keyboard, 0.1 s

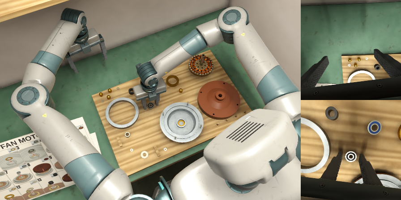R -28 1095 535, 0 100 0, 94 0 33, 46. L -284 950 668, 0 100 0, 87 0 50, 128. Base. Camera 1128, -2 89 45, 100 3 0

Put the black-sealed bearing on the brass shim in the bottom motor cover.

R> x40
